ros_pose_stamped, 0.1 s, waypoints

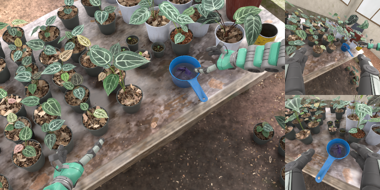R 838 -78 239, 68 46 -57, 57 -82 0, 92, tips 0 -55 146, 12 54 147, -12 54 147. L 601 488 370, 79 -48 -39, -33 -86 39, 126, tips 0 75 145, 12 -74 147, -12 -74 147. Camera 89 400 1355, 52 -14 -84, -36 -93 -7
right_pose: {position: {x: 0.8377, y: -0.0784, z: 0.2393}, orientation: {x: -0.847, y: -0.264, z: -0.442, w: 0.137}}
right_gripper: {position: 0.0922}
right_thumb: {thumb_x: 0.0000, thumb_y: -0.0555, thumb_z: 0.1458}
right_index: {index_x: 0.0115, index_y: 0.0538, index_z: 0.1466}
right_middle: {middle_x: -0.0115, middle_y: 0.0539, middle_z: 0.1470}
left_pose: {position: {x: 0.6012, y: 0.4882, z: 0.3697}, orientation: {x: 0.831, y: -0.045, z: 0.488, w: 0.263}}
left_gripper: {position: 0.1261}
left_thumb: {thumb_x: 0.0000, thumb_y: 0.0752, thumb_z: 0.1454}
left_index: {index_x: 0.0115, index_y: -0.0741, index_z: 0.1465}
left_middle: {middle_x: -0.0115, middle_y: -0.0741, middle_z: 0.1465}

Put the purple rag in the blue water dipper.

finished: true
